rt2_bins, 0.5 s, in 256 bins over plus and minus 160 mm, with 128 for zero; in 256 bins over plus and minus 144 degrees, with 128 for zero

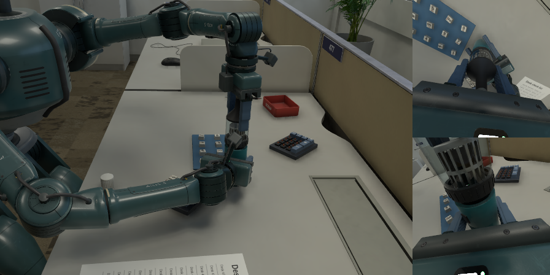R 571 66 54, 9 97 -22, 100 -10 -1, 53. L 569 46 165, 0 0 -100, 58 -81 0, 52. Base. Camera 694 -758 528, -21 87 -45, 97 25 2

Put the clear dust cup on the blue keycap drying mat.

0 128 128 128 128 128 128 154 128 128 133 128 128 142 155 128 128 128
